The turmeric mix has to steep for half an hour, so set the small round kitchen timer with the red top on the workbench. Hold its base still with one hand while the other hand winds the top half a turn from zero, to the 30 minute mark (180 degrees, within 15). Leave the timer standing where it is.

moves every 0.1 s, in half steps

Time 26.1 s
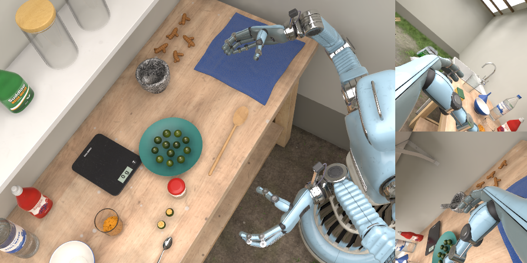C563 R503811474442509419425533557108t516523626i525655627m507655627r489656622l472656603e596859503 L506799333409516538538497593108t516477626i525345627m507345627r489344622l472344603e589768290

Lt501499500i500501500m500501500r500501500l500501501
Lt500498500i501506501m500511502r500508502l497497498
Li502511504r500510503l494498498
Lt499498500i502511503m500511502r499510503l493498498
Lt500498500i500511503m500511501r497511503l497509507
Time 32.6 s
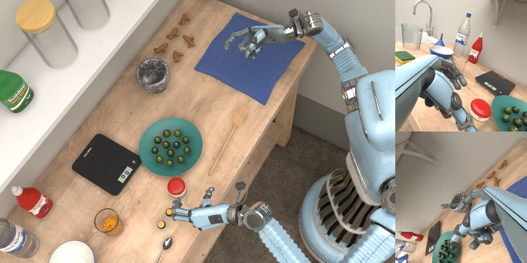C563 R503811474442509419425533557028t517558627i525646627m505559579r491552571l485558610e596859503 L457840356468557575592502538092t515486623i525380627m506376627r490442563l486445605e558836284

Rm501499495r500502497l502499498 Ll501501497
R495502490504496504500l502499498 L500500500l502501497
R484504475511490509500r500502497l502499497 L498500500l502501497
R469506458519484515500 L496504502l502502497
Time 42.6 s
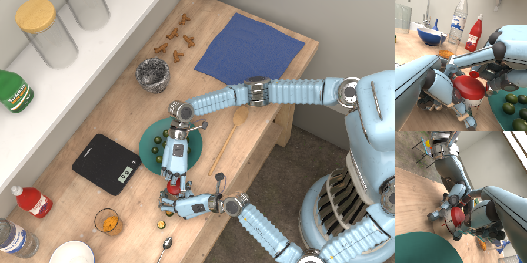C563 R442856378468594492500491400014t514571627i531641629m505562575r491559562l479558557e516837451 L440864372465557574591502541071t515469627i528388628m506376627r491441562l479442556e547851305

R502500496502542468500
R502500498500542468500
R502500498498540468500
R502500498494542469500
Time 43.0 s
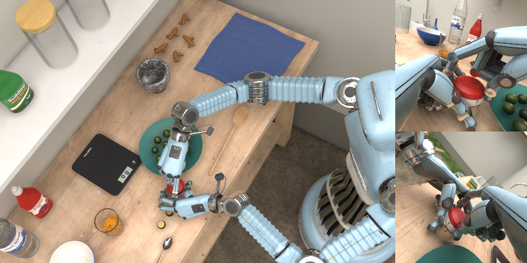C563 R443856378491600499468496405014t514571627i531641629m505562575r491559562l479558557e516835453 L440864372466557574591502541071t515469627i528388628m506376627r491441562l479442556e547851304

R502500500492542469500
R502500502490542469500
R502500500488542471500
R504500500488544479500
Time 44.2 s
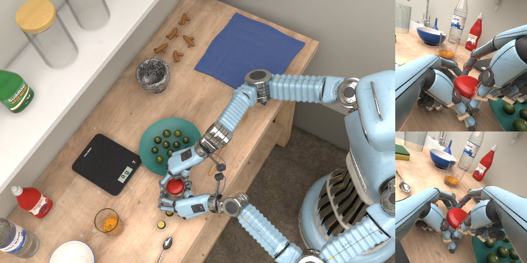C563 R446856376504597477401501485014t514571627i532641628m505562575r491559562l479558557e517838455 L440864372466557574591501541070t516469627i528388628m506376627r491441562l479442556e547850304

R504498496500528498500
R502498498500514498500 L502500500l501502500
Lt501494501l501500500
Lt502492501
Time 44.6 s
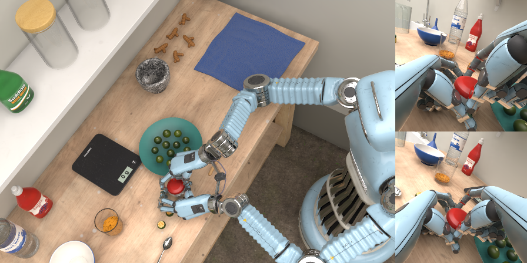C563 R447856375501597477400501498014t514571627i532641629m505562575r491559562l479558557e516838451 L440864371466557574591501541071t515471627i528390628m506376627r491442563l479443557e547850304

R498500500 Lt503493501
Rt504494500i500504500m501500495
R500500500500502500500t506495500i500505500
Rt506497500i500506499
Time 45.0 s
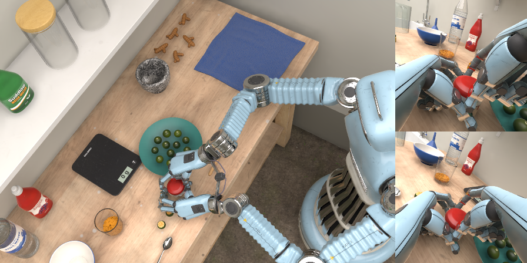C563 R447856376502597477400501498018t516568627i532643629m505562574r491559562l479558557e516838451 L440864371466557575591501541071t516470627i528389628m506376627r491442563l479443557e547851304

Rt503498500i499505499m501500495 Lt500497501l501499499
Rt499495500i496502499 Lt499496501l502498499
Rt497494500i495500499 Lt499494501
Ri495499500 Lt501491502
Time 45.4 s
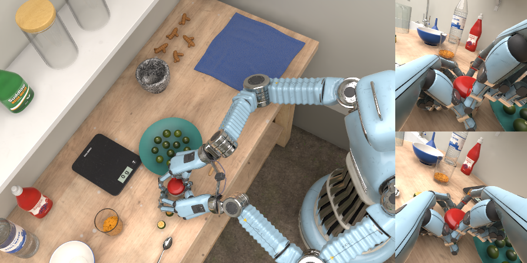C563 R447856376501597477400501499024t519564627i528647628m506562571r491559562l479558557e516838451 L440864371466557574591502541072t514471626i528390628m506376627r491441562l480442556e547851304

Rt498496500i497499500 Lt503490502
Rt498496500 Lt504491502
hold
Rm500501498
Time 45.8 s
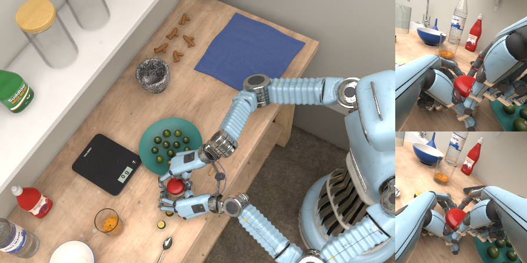C563 R447856376501597477400501499025t518562627i525647628m506562571r491559562l479558557e516838451 L440864372465557574591502541071t515470627i528388628m506376627r491441562l480442556e547851304

hold
hold
R500496500500488500500e503490514
R500492502500472500500
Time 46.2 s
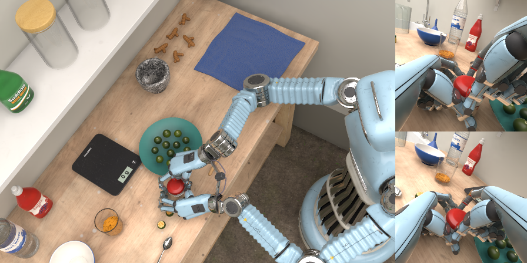C563 R447856375503597477400501495026t517562627i525647628m505562570r491559562l479558557e516837452 L440864371465557574591502541071t516470627i528388628m506376627r491441562l480442556e548851304

R497482508500454500500
R495474510500442500500 Lt500498501l501501500
R493478510500436500500 Lt499498501l500501501
R491488507500434502500 Lt499497501
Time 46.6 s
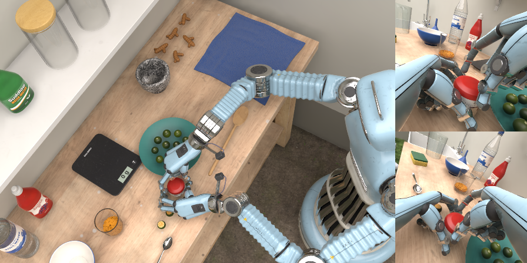C563 R446852377512597481411502455026t517562627i525647628m505562570r491559562l479558557e518834459 L440864372465557574591502541072t516471627i528390627m506376627r491441563l479443557e548850305

R492492505502436504500 Lt499493501l500501501
R492496503505440510500 Lt500491502l501500500
R496496500510444521500 Lt502491502
R500498500514446531500
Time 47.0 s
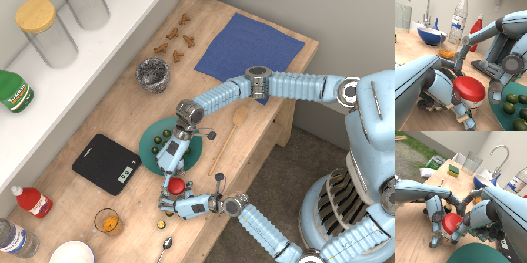C563 R444851378510599491441499420026t517562627i525647628m505562570r491559562l479558557e516832455 L440864372465557574591502541071t514471627i528390627m506376627r491442563l479443557e548851305

R500498500513448537500
R500502500511450539500
R502510500507448541500
R502518500501448540500
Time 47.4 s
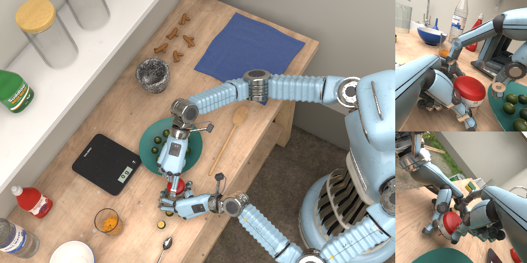C563 R443852378482598498478494403026t517562627i525647628m505562570r491559562l479558557e515833453 L440864372465557574591502541071t515470627i528389627m506376627r491442563l479443557e548851305

R500522500497448540500
R500520500495450538500
R500516502496462530500
R500508502496476520500
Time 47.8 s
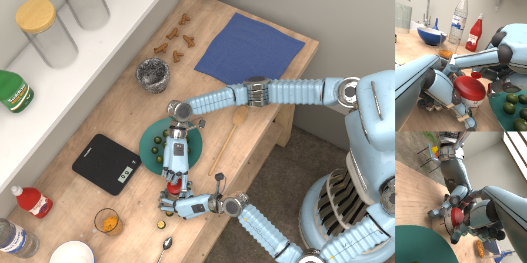C563 R442856378459590484516490402026t517562627i525647628m505562570r491559562l479558557e515837449 L440864372465557574591502541071t515470627i528389627m506376627r491442563l479443557e548851305

R500502502497488510500
R502500500
hold
hold
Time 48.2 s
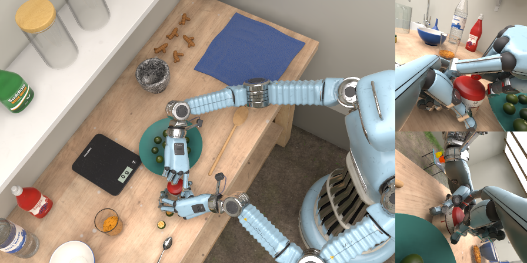C563 R442856378457588481521489403026t517562627i525647628m505562570r491559562l479558557e515837449 L440864372465557574591502542071t515470627i528389627m506376627r491442563l479443557e548851305

R500500500502490500500
R498500500500482500500
R500500500500486500500
R502498500
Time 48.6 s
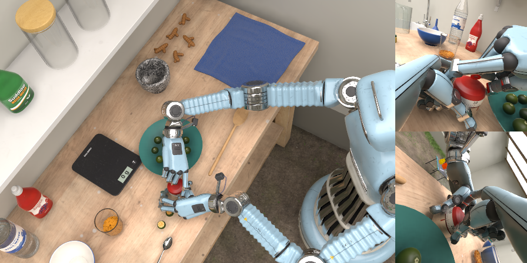C563 R441856378458588477529489405026t517562627i524646628m505562570r491559562l479558557e514833444 L440864372465557574591502542071t515470627i528389627m506376627r491442563l479443557e548851305

Ri501500500
hold
Rt498502501i501495501
Rt497508500i502489503
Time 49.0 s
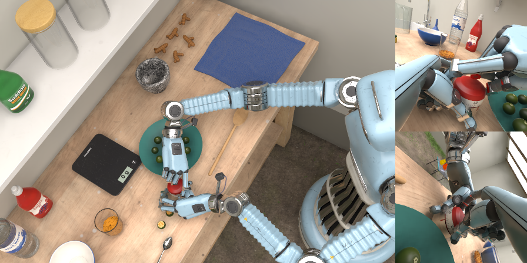C563 R441856378459588477530489405025t517562627i524645628m505562570r491559562l479558557e513833443 L440864372465557574591502542071t515470627i528389627m506376627r491442563l479443557e548851305

Rt498509500
Rt498511499i502489502
Rt496513498i503489502 Lt502496501l502499499
Rt496516496 Lt502493501l502498498
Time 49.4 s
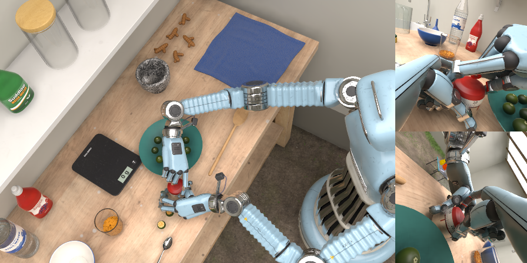C563 R441856378459588477529489405016t516569628i526641629m505562570r491559562l479558557e513833444 L440864372464557574591502542071t515470627i528389627m506376627r491442563l479443557e548851305

Rt497517496 Lt503491502
Rt497517495 Ll502498498
hold
Ll501499500
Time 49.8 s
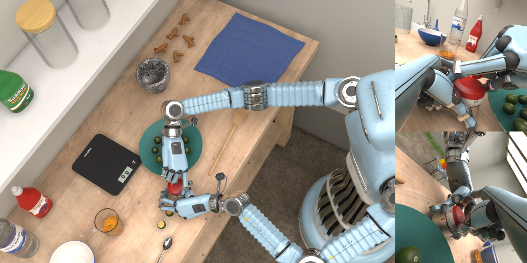C563 R441856378459588477529489405014t514573627i528643629m505563570r491559562l479558557e513833444 L440864372464557574591503542071t516470627i528389627m506376627r491441562l480441556e548851305

hold
hold
R506502498502508500500
R508502499502520498500
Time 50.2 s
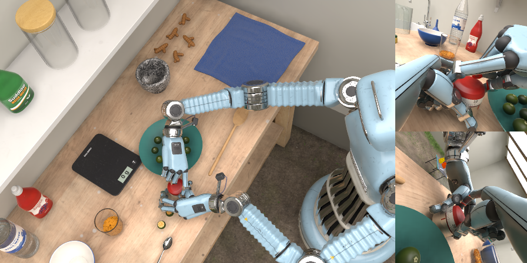C563 R441856378458588479526490404013t514574627i528644629m505563570r491559562l479558557e514834445 L440864371464557574591503542071t516470627i528389627m506376627r491441562l479441556e548851305

R508500497505530486500
R506500496508538475500
R504500494506542468500
R504500494503544466500e501490518 Lt500496501l501501501
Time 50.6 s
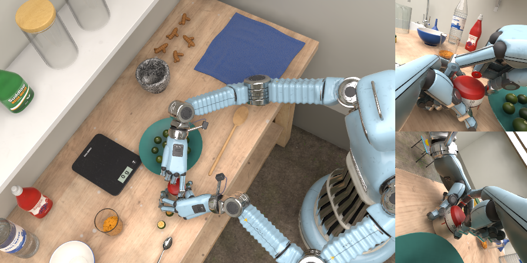C563 R442856378469595493497492400013t513574627i530644629m504563570r491559562l479558557e516836451 L440864371465557574591502541071t516470627i528389627m506376627r491441562l479441556e548851304

R504500494501544466500 Lt500494501l501502501
R502500496499544466500 Lt500492501l501502501
R502500496495544465500 Lt502491502
R502500496492544467500 Lt503491502l501500500
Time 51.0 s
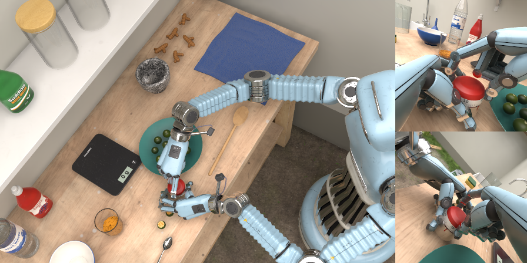C563 R443856378493600498463496407013t513574627i530644629m504563570r491559562l479558557e516834454 L440864371465557575591502541071t515470626i528389628m506376627r491442563l479443557e548851304

R502500498490544467500 Lt504490502l501499499
R504500498486544469500
R506500496486546475500
R508500497487548481500
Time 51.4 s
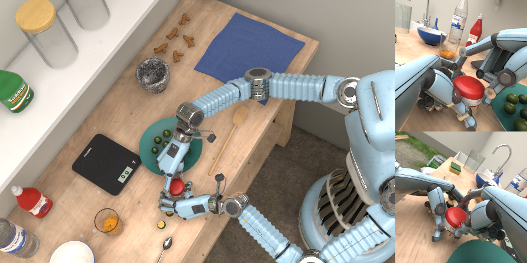C563 R444856378513598489434500425013t513574627i530644629m504563570r491559562l479558557e517835457 L440864371466557574591502541071t516469627i528388628m506376627r491442563l479443557e548851304

R510500495493552489500
R511500493496554498500
R511500491498556500500
R511500491498556500500
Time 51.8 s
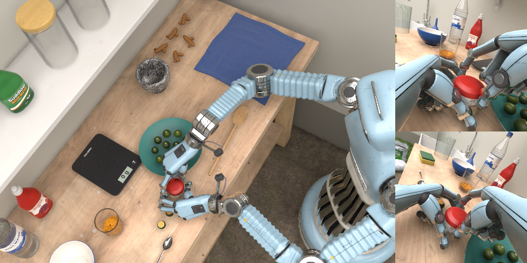C563 R446856378511597480410501457013t513574627i530644629m504563570r491559562l479558557e518836460 L440864371465557574591502541070t516468627i528387628m506376627r491442563l479443557e548850304

R511500491500556500500
R509498491500552500500
R505498490498542500500
R505498492498530500500
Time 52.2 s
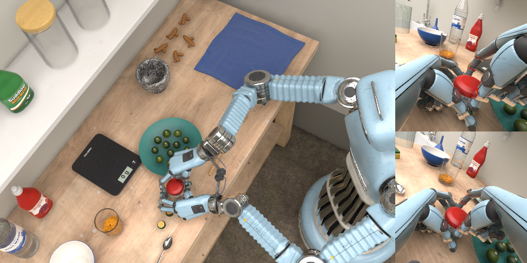C563 R447856376503597478400501493013t513574627i531644629m504563570r491559562l479558557e516837453 L440864371465557574591502541070t516468627i528387628m506376627r491442563l479443557e548850304

R502498494500516500500
hold
hold
hold
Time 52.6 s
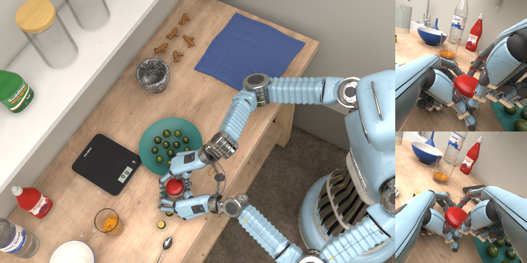C563 R447856376501598478400501500013t513574627i531644629m504563570r491559562l479558557e516836451 L440864371465557574591502541070t516468627i528387628m506376627r491442563l479443557e548850304

Rt506494501i500503500
Rt506496500i500504500
Rt506497500i500504500
R502500498t502496500 Lt499502500l501499500
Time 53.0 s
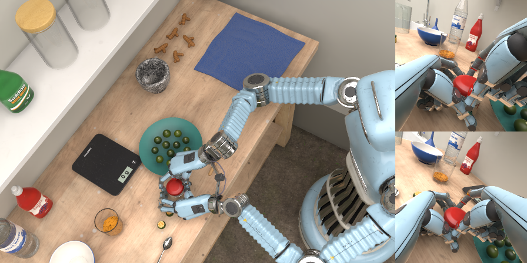C563 R447856376501598478400501500019t519570627i531648629m505563570r491559562l479558557e516836451 L440864371465557574591502541070t516468627i528387628m506376627r491442563l479443557e548850304

Rt498493500i497499499 Lt499504500l501498500
Rt497492500i496499499 Lt499504499
Rt496492500i496499499 Lt500499500l502498499
Rt496494500 Lt502492502
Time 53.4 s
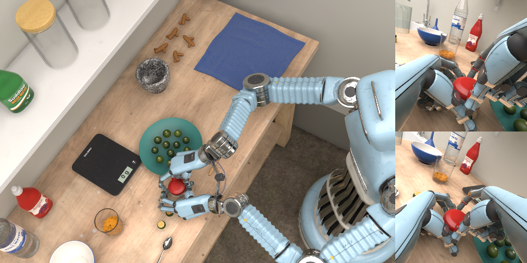C563 R447856376501597478400501500026t517563627i527647628m505563569r491559562l479558557e516837451 L440864371465557574591502541074t514475625i527393627m506376627r491441563l479442556e548851304

Rt495495501i499499500 Lt503491503
Rt498497500
Rt500498500i499500500 Lt502494502l501501500
Lt502492502l500502501
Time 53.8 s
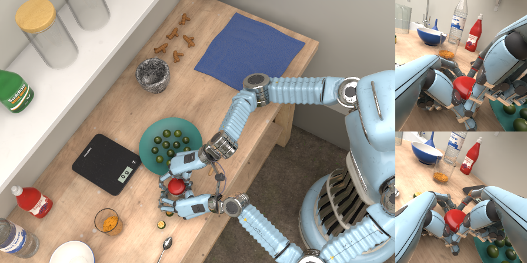C563 R447856376501597478400501500027t516561628i526646628m505562569r491559562l479558557e516837451 L440864371465558574591502541072t515472627i527391627m506376627r491441562l480441556e548851304

Lt502509498i501492500l500503501
Lt503511497i500490501
Lt504511497i499490501l501501500
Lt500509497i500491500l502499499
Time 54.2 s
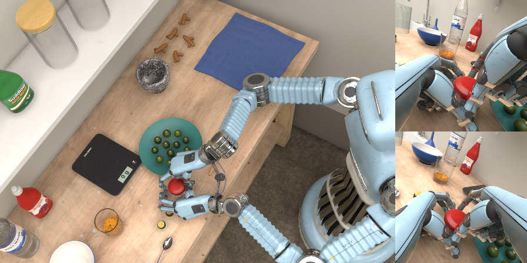C563 R447856376501597478400501500029t516559628i525647628m505562569r491559562l479558557e516837451 L440865371465557574591502541085t517480625i527382628m506376627r491442563l479444557e548851304

Lt499505498i501498499l502497499
Lt498503499i501501499l501497499
Ll501496500
hold
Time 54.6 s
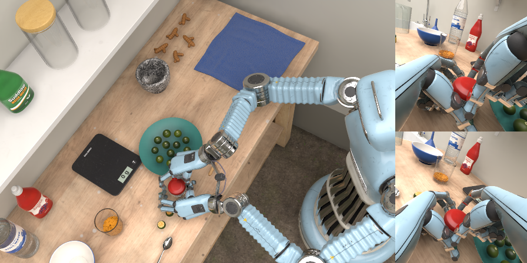C563 R447856376501597478400501500030t516558628i525647628m505562569r491559562l479558557e516836451 L440864371465557574591502541088t515483624i528380627m506376627r491441562l479442556e548851304

hold
Ll502500500
Lt501501500l502502500
Ll501503500
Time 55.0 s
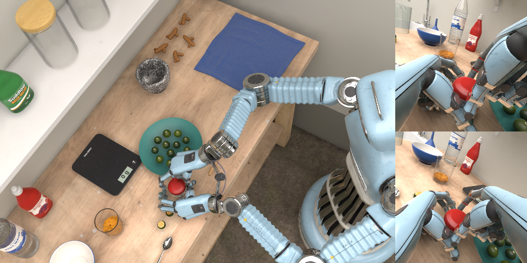C563 R447856376501597478400501500030t516558628i525647628m505562569r491559562l479558557e516836451 L440864371465557574591502541088t514483624i528381627m506376627r491441563l480441556e548851304

Ll501504499
R500498498 L502498500t501501500l500503499
R500484498500494500500 L504486496
R500466502500486500500 L509470489l501499500
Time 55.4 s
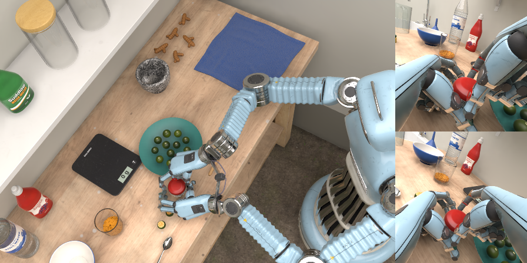C563 R447855375502597478400502498029t516559628i525647628m505562569r491559562l479558557e516836451 L440863371465557574591502541088t515482625i528381627m506376627r491442563l479445556e548850304

R503442508498478502500 L514454473i498500500l501498500
R507428515498472502500e502460532 L519446457i498499500
R510424521500468500500 L522444450t500501499i498499500l501498500
R514430527500466500500 L524446448e522460451
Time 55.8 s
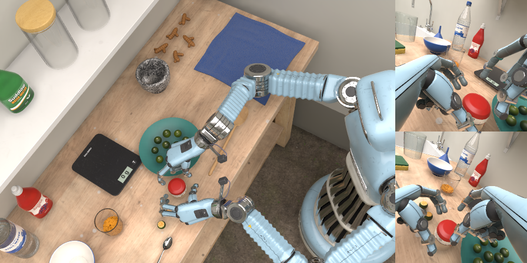C563 R448841378506597478403501478028t517560628i525647628m505562569r491559562l479558557e516828458 L444852363465557574591502542089t515484624i526380627m506376627r491442563l479443556e550845296

R517436535500466500500 L526450446t500501499i499499500e526460452
R521444542500468500500 L526454446t500502499e528466454
R521456540500474500500 L522464453t500502499e525472462
R518470533500480500500 L517472465t500502499
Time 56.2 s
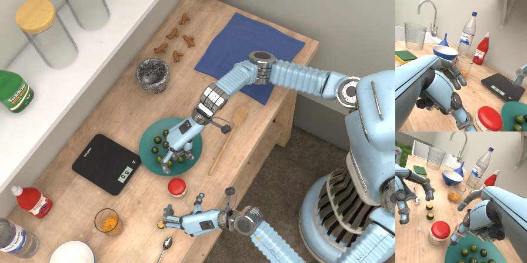C563 R453828387511597480411501455028t517560628i525647628m505562569r491559562l479558557e519823466 L449843351465557574591502542091t515486623i525379627m506376627r491441563l479442556e556837286

R511484519500488500500 L509484481
R504494506
Lt500501500
L500500500
